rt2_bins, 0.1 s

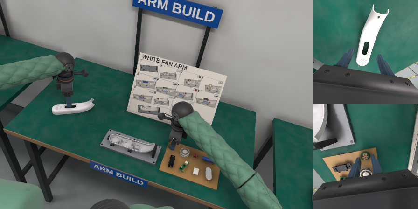R 432 -650 28, 0 0 -100, 76 -65 0, 30. L 804 -272 73, 0 0 -100, -99 16 0, 70. Base. Camera -143 -172 964, 61 -38 -69, -41 -90 13

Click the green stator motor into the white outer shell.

0 128 128 126 128 128 128 185 128 128 128 128 128 128 94 128 128 128
